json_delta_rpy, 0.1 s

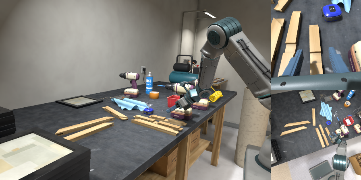R 566 -243 78, 77 -3 -64, -3 -100 2, 50. Base. Camera 201 787 402, 50 -84 -20, -86 -52 3

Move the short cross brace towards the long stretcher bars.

{"arm": {"position": {"x": -6.7, "y": 0.7, "z": -11.8}}}
